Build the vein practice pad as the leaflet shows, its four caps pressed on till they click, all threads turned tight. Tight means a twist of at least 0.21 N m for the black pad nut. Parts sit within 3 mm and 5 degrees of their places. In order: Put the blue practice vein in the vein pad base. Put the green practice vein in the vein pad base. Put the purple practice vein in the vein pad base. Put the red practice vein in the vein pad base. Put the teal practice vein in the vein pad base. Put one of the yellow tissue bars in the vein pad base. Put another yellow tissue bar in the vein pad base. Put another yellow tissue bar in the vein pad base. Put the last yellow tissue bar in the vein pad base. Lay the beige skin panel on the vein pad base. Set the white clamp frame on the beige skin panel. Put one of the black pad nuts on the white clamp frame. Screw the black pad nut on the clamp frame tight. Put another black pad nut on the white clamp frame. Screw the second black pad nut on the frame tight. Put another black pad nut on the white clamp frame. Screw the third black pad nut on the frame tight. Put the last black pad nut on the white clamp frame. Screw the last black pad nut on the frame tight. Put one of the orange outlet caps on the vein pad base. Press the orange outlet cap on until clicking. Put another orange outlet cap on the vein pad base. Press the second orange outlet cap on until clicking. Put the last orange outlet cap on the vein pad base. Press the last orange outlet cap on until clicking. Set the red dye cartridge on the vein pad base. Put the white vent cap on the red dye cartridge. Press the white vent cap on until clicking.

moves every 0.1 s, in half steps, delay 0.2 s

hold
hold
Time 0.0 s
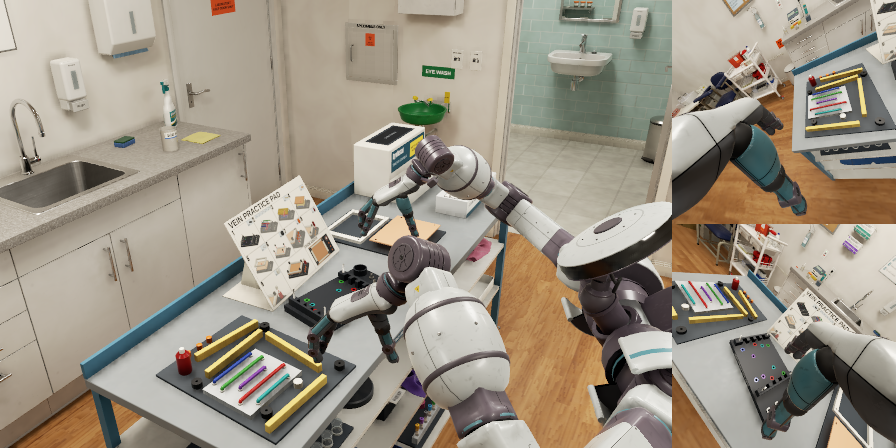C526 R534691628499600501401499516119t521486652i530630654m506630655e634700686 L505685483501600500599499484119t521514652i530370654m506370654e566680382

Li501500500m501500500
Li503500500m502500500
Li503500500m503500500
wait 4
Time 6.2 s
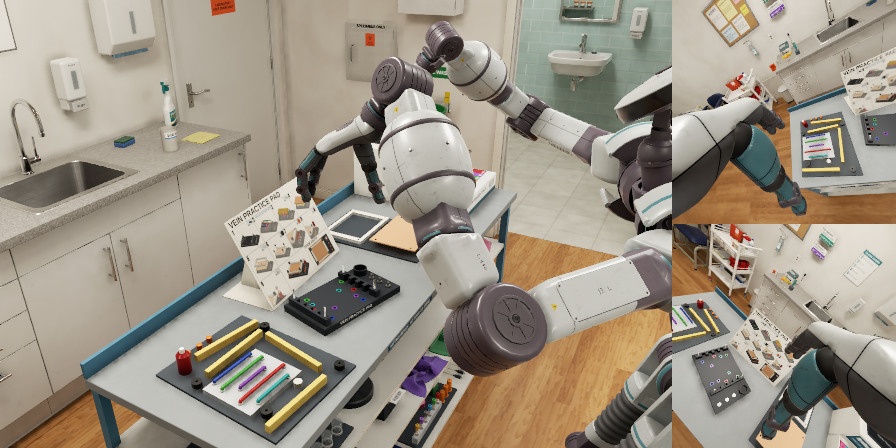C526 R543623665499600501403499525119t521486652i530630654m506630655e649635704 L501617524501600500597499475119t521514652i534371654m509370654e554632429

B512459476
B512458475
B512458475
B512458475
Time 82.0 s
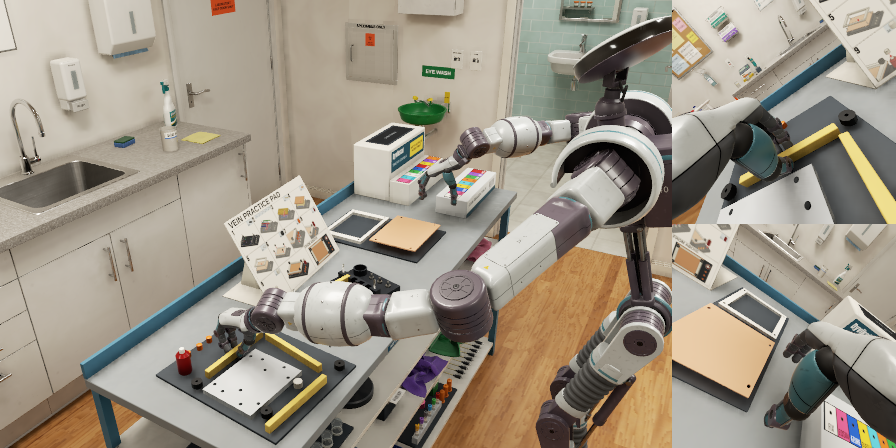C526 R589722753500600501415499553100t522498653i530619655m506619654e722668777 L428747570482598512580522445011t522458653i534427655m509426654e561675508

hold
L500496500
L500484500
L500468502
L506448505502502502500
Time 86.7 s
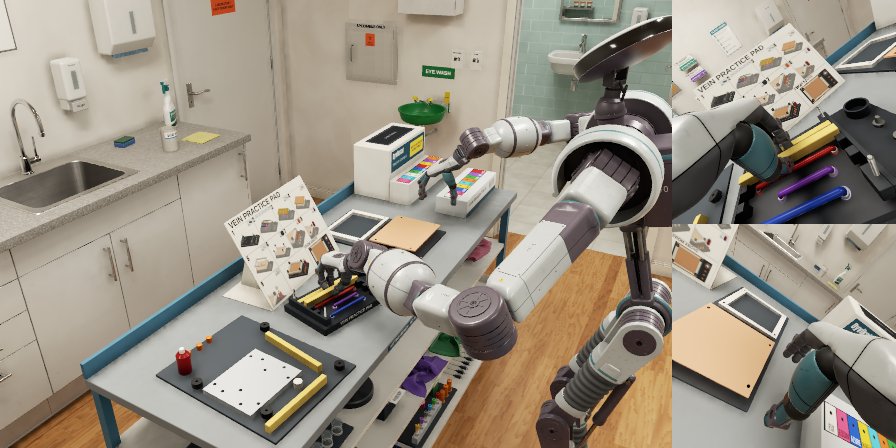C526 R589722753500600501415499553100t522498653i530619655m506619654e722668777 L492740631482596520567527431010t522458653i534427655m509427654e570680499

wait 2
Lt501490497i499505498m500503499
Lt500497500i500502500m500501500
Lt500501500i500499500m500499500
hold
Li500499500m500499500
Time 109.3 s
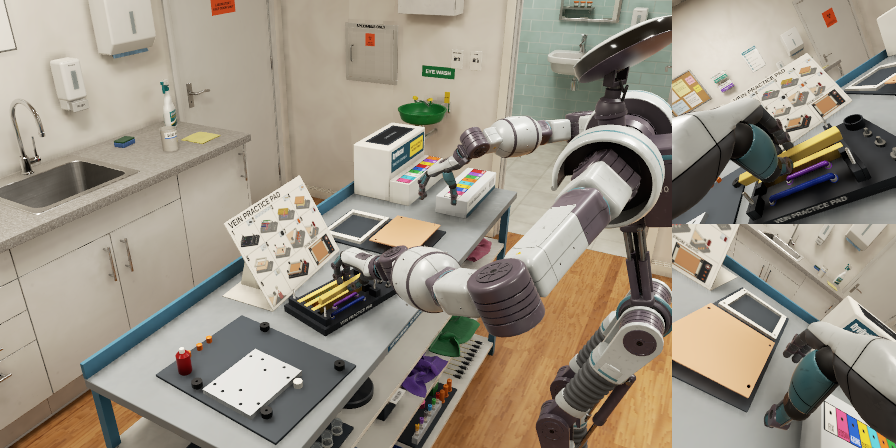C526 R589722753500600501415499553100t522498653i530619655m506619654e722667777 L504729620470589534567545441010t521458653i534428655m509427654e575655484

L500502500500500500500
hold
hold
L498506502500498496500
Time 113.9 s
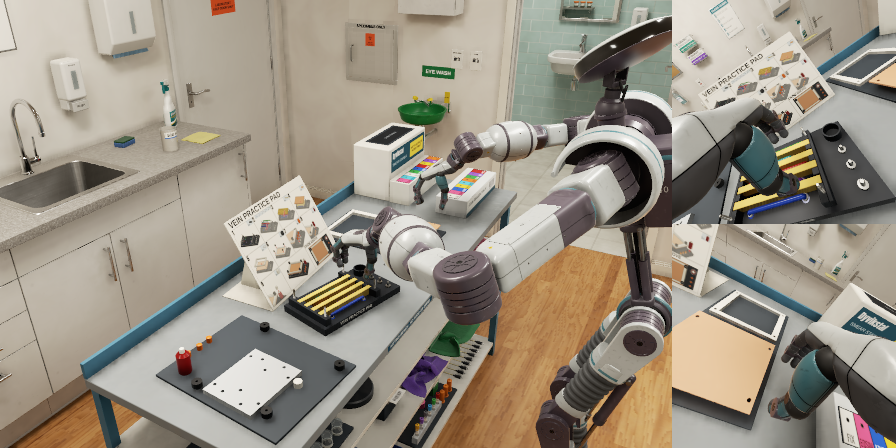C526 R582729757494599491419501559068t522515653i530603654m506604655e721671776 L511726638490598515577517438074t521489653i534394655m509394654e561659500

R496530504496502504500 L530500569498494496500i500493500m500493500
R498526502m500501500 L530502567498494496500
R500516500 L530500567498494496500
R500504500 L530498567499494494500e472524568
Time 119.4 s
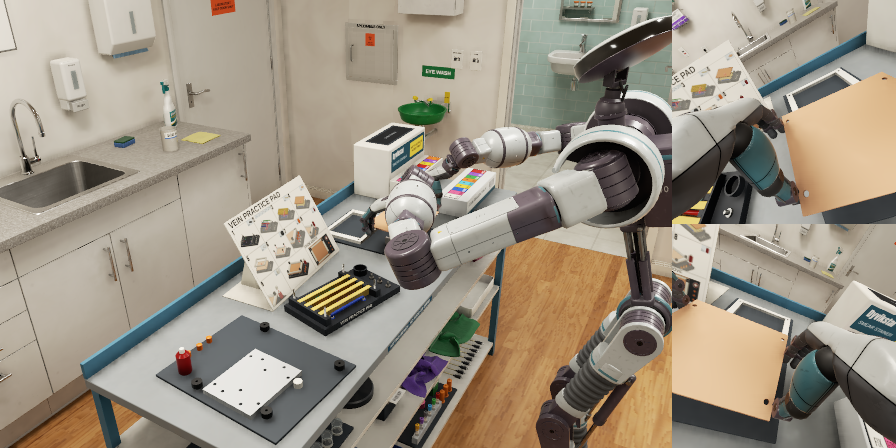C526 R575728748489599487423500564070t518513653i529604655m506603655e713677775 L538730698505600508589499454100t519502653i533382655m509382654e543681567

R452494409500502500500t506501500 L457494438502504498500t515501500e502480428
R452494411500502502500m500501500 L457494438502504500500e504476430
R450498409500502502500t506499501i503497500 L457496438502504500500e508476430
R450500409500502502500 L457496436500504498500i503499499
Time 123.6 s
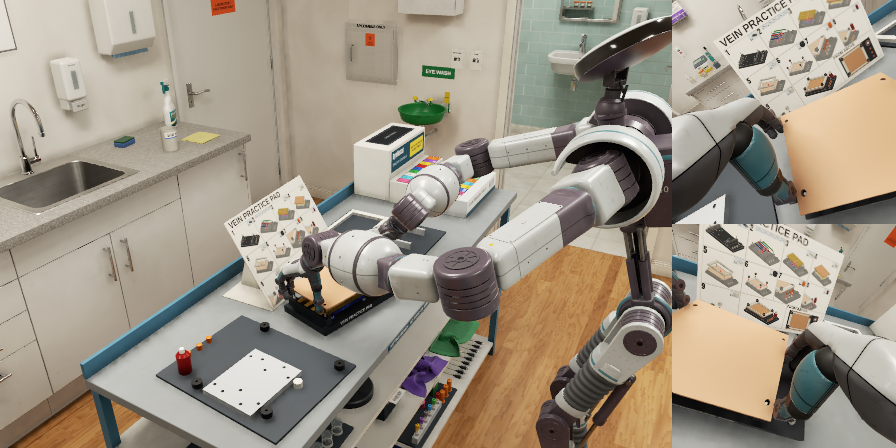C526 R519733646486598490438499579069t517514652i528603654m506603655e613674723 L473734607507600507577499436098t515500653i531381654m509383654e560657500

R494506495 L505508508
L507504509
R497500494 L507502507
R497498494
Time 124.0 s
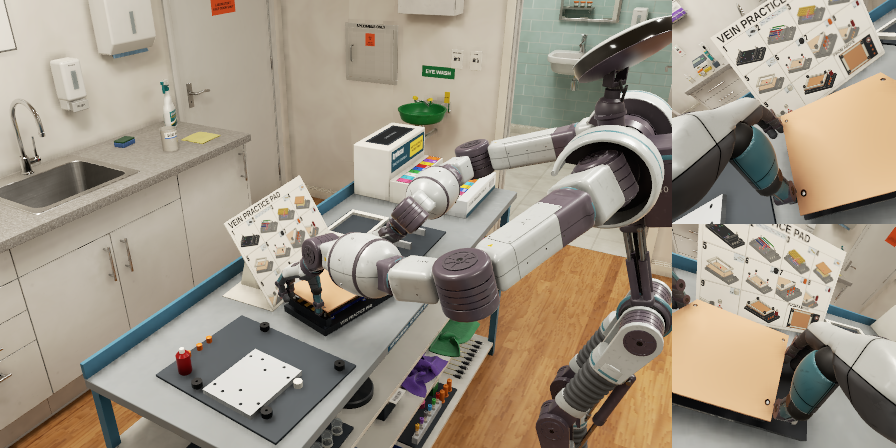C526 R519735646486598490438499579069t517514652i528603654m506603655e613675723 L473736607507600507577499436098t515500653i531381654m509383654e560658500

L507500509
hold
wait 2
R496502496 L507506509
R496510496 L507512509
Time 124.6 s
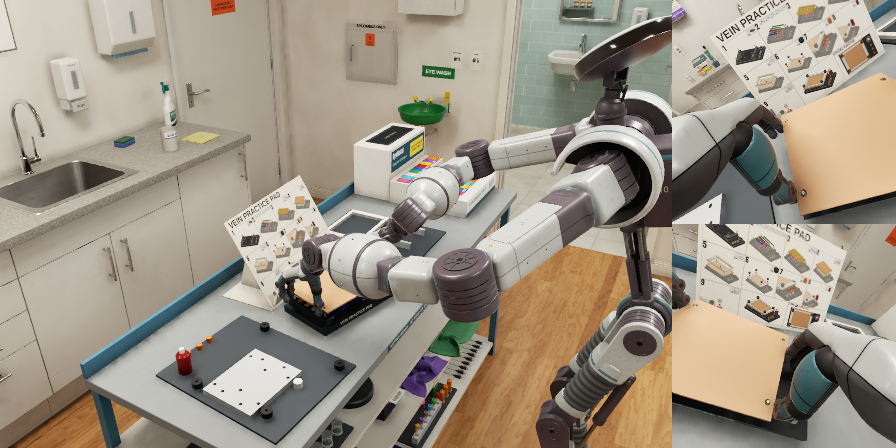C526 R519735646486598490438499579069t517514652i528603654m506603655e614675723 L473737607507600507577499436098t515500653i531381654m509383654e560658500

R497514494 L507516509
R495514493 L505514508
R495512493 L505514507
R496512496498498500500 L505514507m500499500
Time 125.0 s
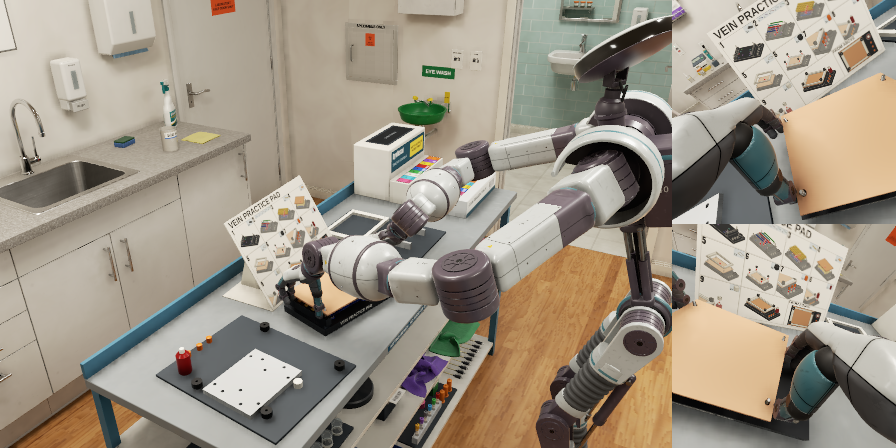C526 R519738646486598490438499579069t517514652i528603654m506603655e614676722 L473739607507600507577499436098t515500653i531381654m509383654e560659501

R504506500t505499501i502500500m500501500 L500510500t506502500
R511502507t505498501i502501500m500502500 L492502495t506504500i503500500m500498500
R513500511t504497501i501502500m500503500 L489500491t505504500i502499500m500497500
R511500511 L489498491t504504500
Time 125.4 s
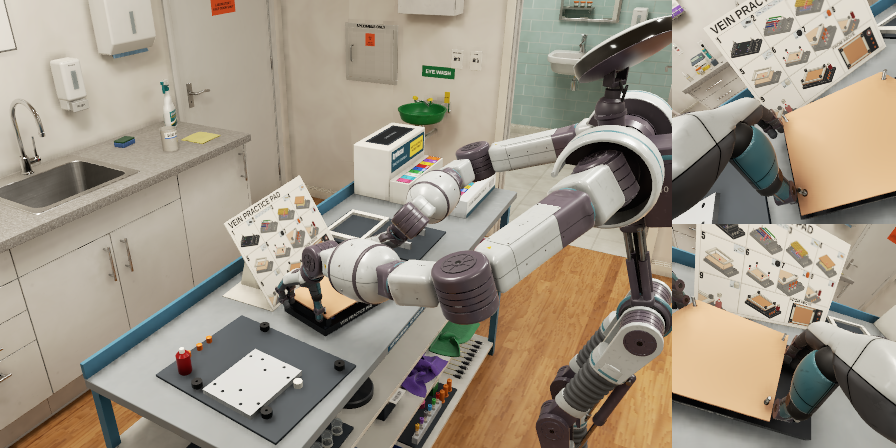C526 R520740647486598489438500579070t519513653i529603654m506603655e614677723 L473741607507599507577499436099t517501653i532381654m509382654e560660501

L493498493
R504500502 Lt501501500
hold
hold
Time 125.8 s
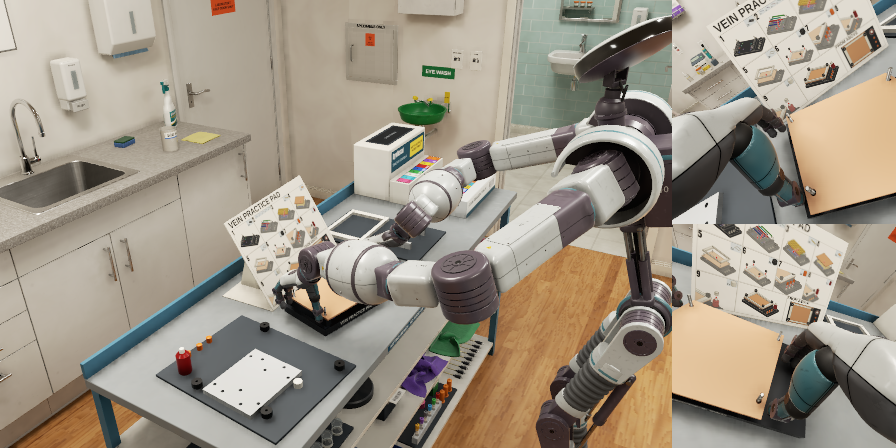C526 R522740648486598489438500578074t521510654i529605654m506605654e616677725 L471741605507599507577499436105t522505653i534380654m509379654e560660501

L500500500
R500490500t500503500i500496500m500497500 L500490500
R500474502t500506500i500493500m500493500 L500474500
R496464518502498500500t500509500i500490500m500490500e503484514 L501454506500498502500t500496500i500505500m500504500
R494472548502494498500t500510500i500489500m500489500e515482531 L508442519t500492500i500508500m500507500
R489484579502492498500t500510500i500489500m500489500 L518442542498498502500t500490500i500511500m500510500
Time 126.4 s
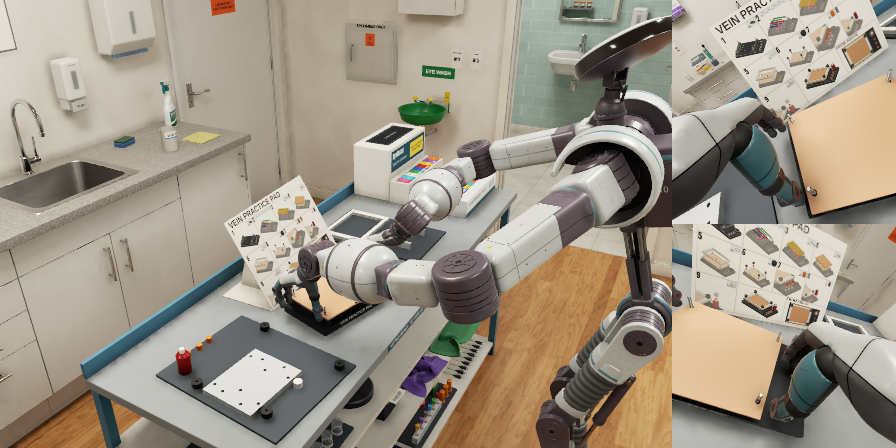C526 R522737648486598489438500578069t521513654i529601654m506602655e616676726 L471739605507599507577499436105t522505653i534380654m509379654e560659501

R487492601502492498500t500510500i500489500m500489500 L528450571498498500500t500489500i500511500m500511500e482492523
R486498611502492498500t500510500i500495500m500494500 L538468596498498500500t500489500i500511500m500511500e473502538
R486500615502492496500t500509500i500495500m500495500 L541484604498498500500t500489500i500510500m500511500
R484500617502492498500t500504500i500496500m500496500 L543494604498496502500t500489500i500510500m500511500
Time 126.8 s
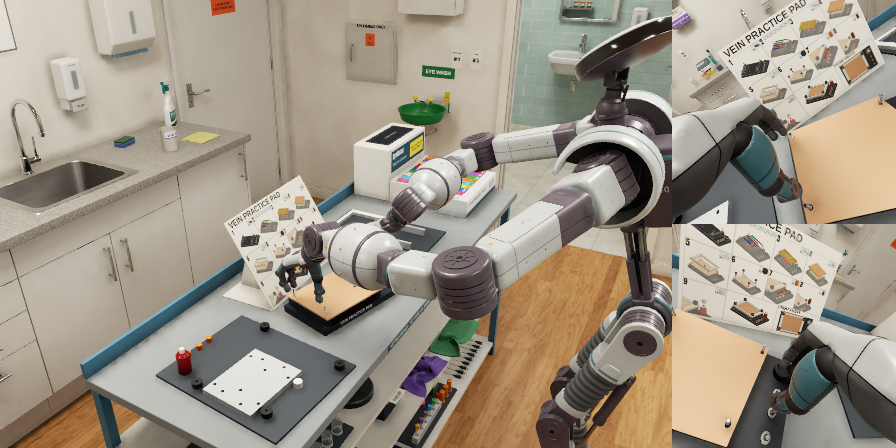C526 R520733661488599491434499575043t522525654i529587655m506588655e621672734 L474728612506600507578500437083t522494653i534392654m509390654e559657502

R484496615504492498500t500501499i501500500m500499500 L541494604t500490500i500511500m500511500
R486500613504492498500t500505498i500497499m500498499 L543498606498498502500t500491500i500511500m500511500
R486498615502492498500t500502500i500499500m500499500 L543500606498498502500t500491500i500511500m500511500e468522569
R486500615502492498500t500502500i500498500m500499500 L543500606t500491500i500509500m500511500e467520573
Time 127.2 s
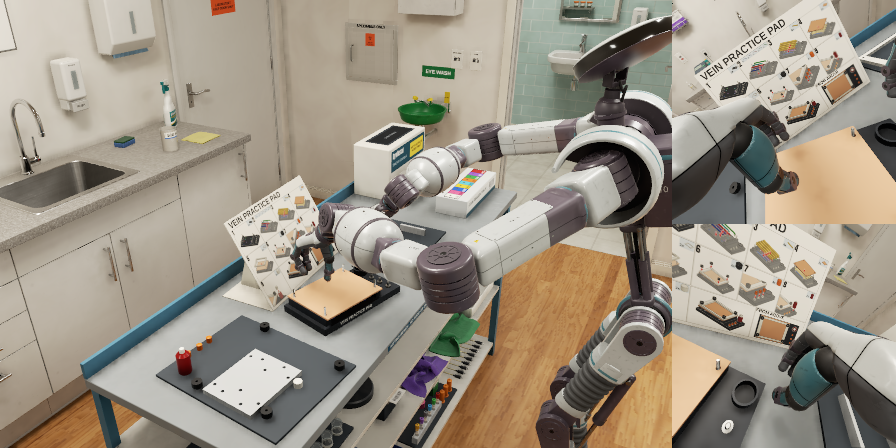C526 R517733685490599492430499572030t522532654i530583655m506583655e629667746 L482726633505600506579499439056t522481653i534405654m509404654e553660512

R486500617502494498500t500505499i500497499m500498499 L541500604498498500500t500490500i500504500m500505500e471520576
R486502613502492498500t499500500i500500501m499500500 L543502604498496500500t500497500i500503500m500504500e473524582
R486498615504492500500i500501501 L543500604t500497500e476522586
R488500615504492498500t500497501m500501501 L543502604498498502500i500501500e478522588
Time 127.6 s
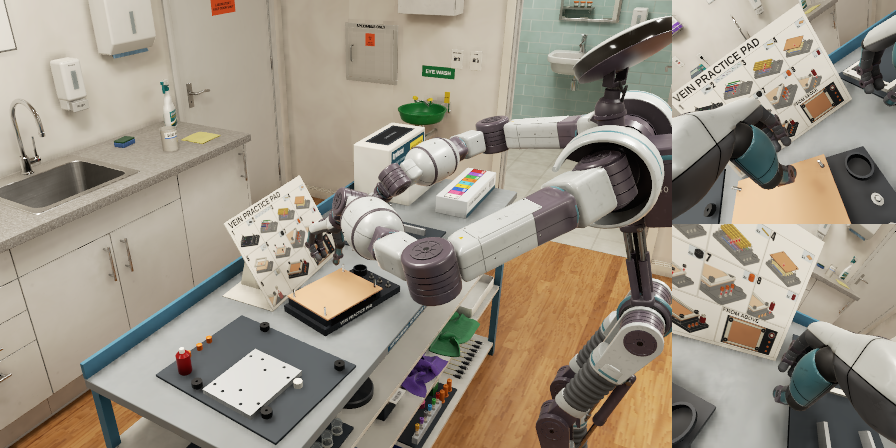C526 R514733708493600494426499568025t522536653i530580654m506582654e637664754 L491726654505600504580499440033t522470653i534417654m509417654e546665527

R486498615504494498500 L543500606498498502500t500494499i500503500m500503499e480520593
R486500615502494498500 L543500606498498502500t500498500i500501500m500499500e484518595
R486502613502492500500 L543500606498498502500i500499500m500499500e487518597
R486500615504492500500 L541498604i500499500e489514599
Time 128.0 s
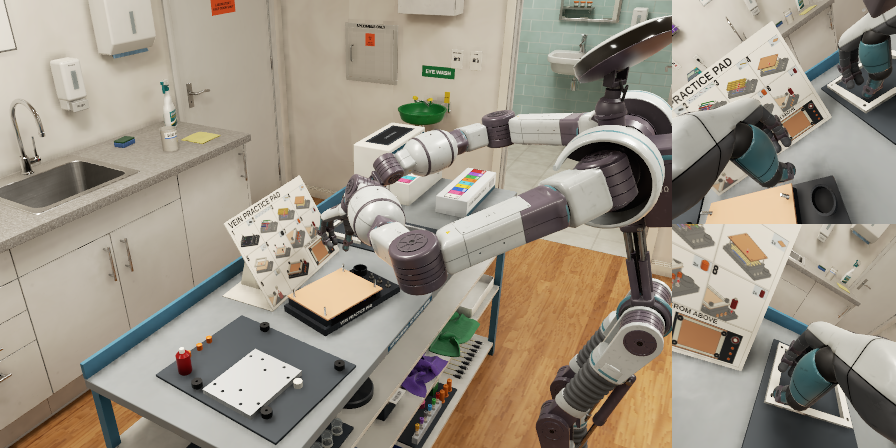C526 R511733731495600496423499563027t521535653i530581655m506582655e642660759 L499726675504600503581499442027t522466653i534419654m509419654e542669545

R486500615504492498500 L543500604498496502500e493514602
R486502613504492498500 L545502604e499512602
R484502613504492500500 L543498606500496502500e503508605
R487510603504492500500 L541500604500498502500e507506605
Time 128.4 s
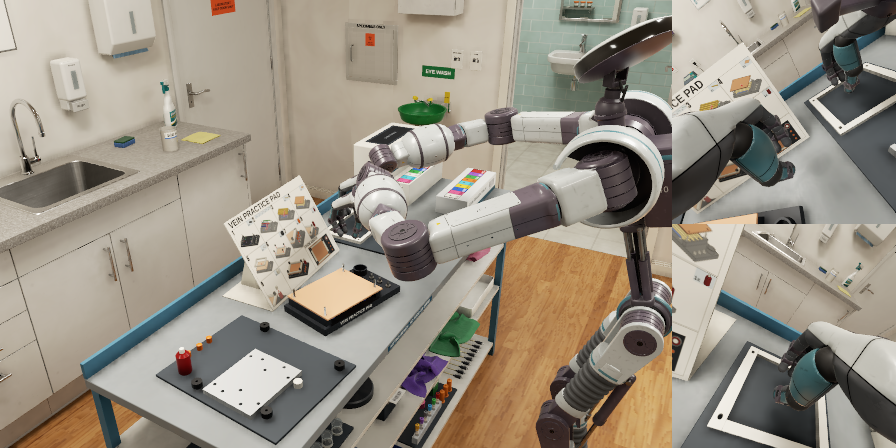C526 R509734755497600497419499559027t522534653i530581655m506582655e645659761 L508726696503600501582498443027t522466653i534418654m509418654e540672565

R490522589504494498500 L543506604498498502500e513508608
R492528564504494498500 L541516600498498502500e517510604
R495536534 L540528596500498502500e523514600
R499536510 L533548577500496502500e527522583
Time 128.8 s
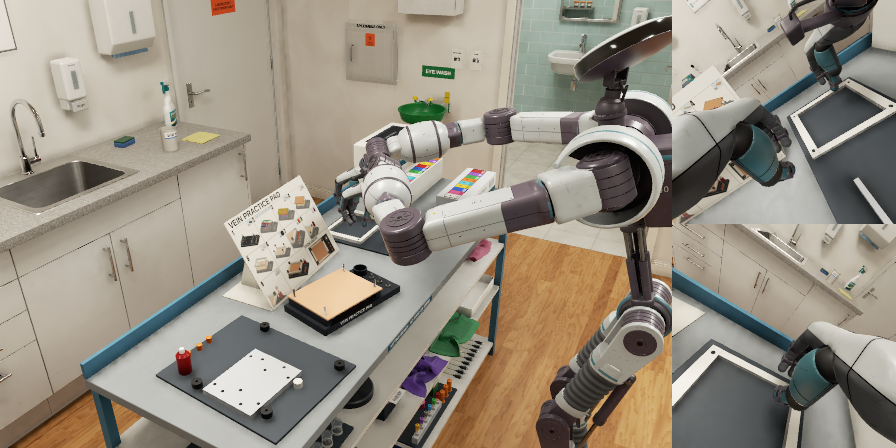C526 R506735776499600499416499554027t522534653i530581655m506582655e643659759 L516726718502600500584498445027t522466653i534419654m509418654e541674587

R500520500 L523560554500496502500e525528558
R500500500 L511560529
R500500498500500500500 L505556508500500502500
L502534502
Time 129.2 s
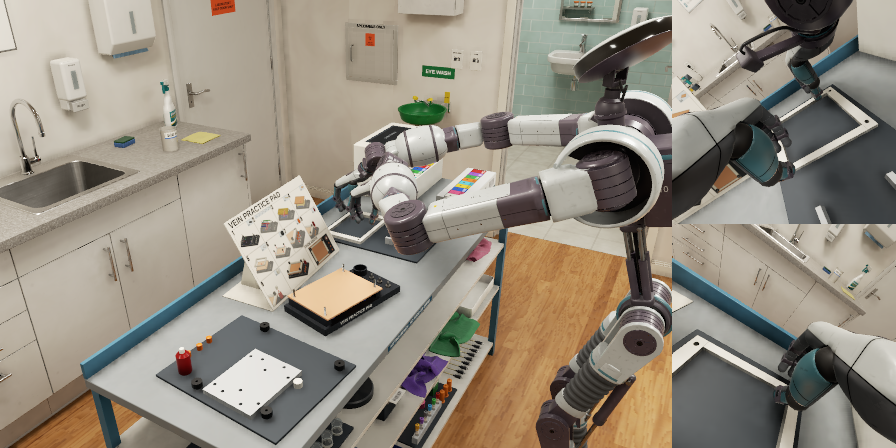C526 R505741781499600500415499553027t522534653i530581655m506582655e641662757 L523734734501600499585498447027t522466653i534419654m509418654e546677604

L498518498
hold
R502502500
hold
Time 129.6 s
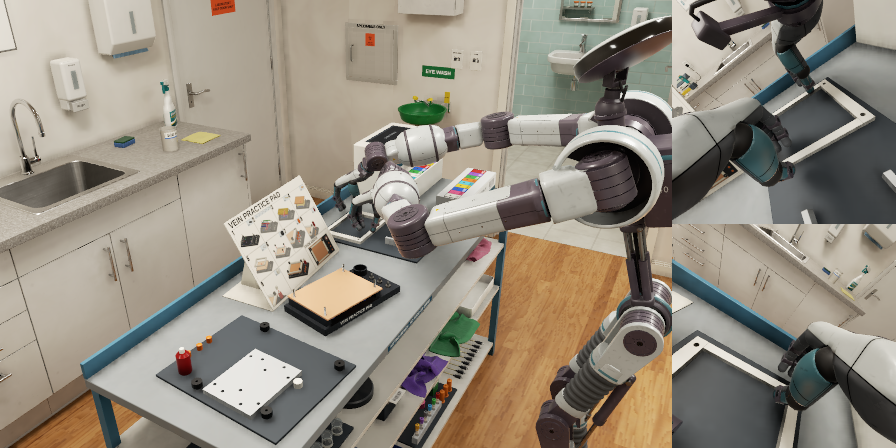C526 R505741780499600500415499553027t522534653i530581655m506582655e641662757 L523742735501600499585499447027t522466653i534419654m509418654e548681606

hold
hold
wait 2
R498508500 L498510500
R498514498502498498500 L498518500498498500500
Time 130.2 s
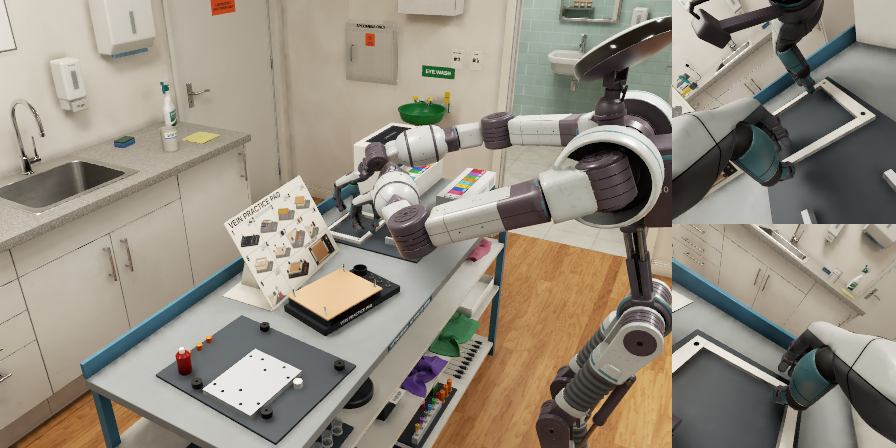C526 R505741780499600500415499553027t522534653i530581655m506582655e641662757 L523742735500600499585499447027t522466653i534419654m509418654e548682605

R498520498 L498524500
R498518500 L500520502
R500520502 L500520500
R500520498 L502520500
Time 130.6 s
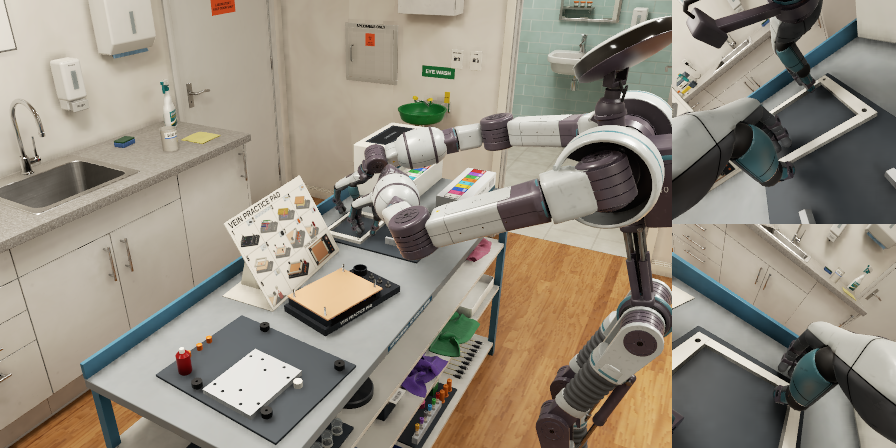C526 R505743780500600501415499552027t522534653i530581655m506582655e640663756 L523745735501600498585499448027t522466653i534419654m509418654e549683606

hold
R500504500 L500504500
hold
Rt500504500i500495500m500496500 Lt500496500i500503500m500503500
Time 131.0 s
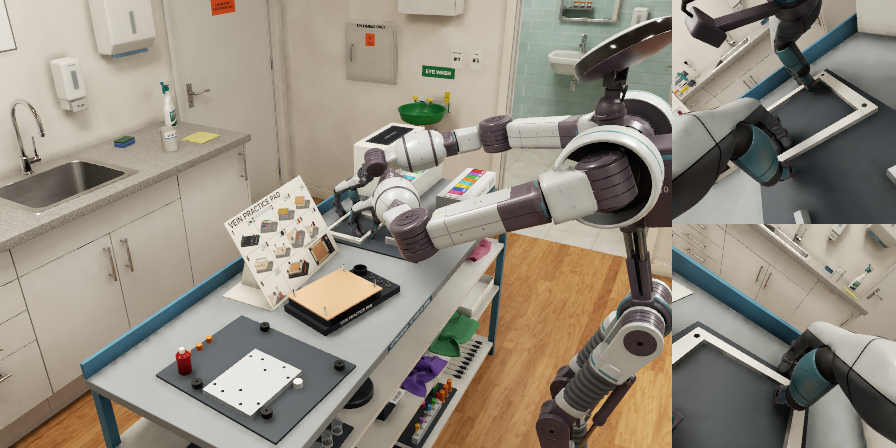C526 R505747780500600501415499552027t522534653i530581655m506582655e639664756 L523749735501600498585499448027t522466653i534419654m509418654e550685606

Rt500505500i500494500m500495500 Lt500494500i500504500m500504500
Rt500505500i500493500m500494500 Li500504500m500504500
Rt500505500i500492499m500494500 Lt500495500i500505500m500504500
Rt500504500i500492499m500494500 Lt500495500i500505500m500504500
